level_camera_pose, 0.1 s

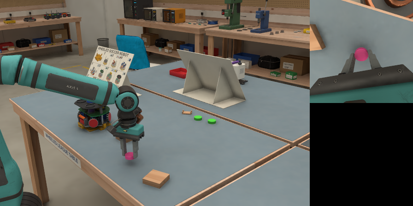R -119 627 1161, 0 100 0, -90 0 43, 38. Base. Camera 670, -1 34 94, 100 4 0
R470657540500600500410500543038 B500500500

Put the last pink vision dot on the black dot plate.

R461648555500600500409500542000
